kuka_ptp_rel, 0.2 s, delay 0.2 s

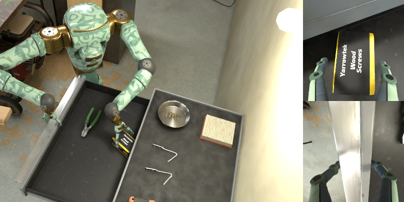R joints 96 82 -115 127 76 -72 2, 282 -280 924, 1 0 -100, 71 71 1, 44, tips 0 -25 96, 0 29 96. L joints 84 7 -105 77 -127 75 9, 489 -13 908, 47 17 -87, 33 -95 0, 83, tips 0 50 96, 0 -49 97. Torso joints 422. Camera 1097 -378 2196, -47 36 -80, 48 87 12

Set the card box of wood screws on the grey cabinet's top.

R: GRIP(28.6)
L: PTP_REL {A1 -0.15, A2 -0.11, A3 -0.07, A4 -0.29, A5 -0.07, A6 -0.18, A7 -0.05}
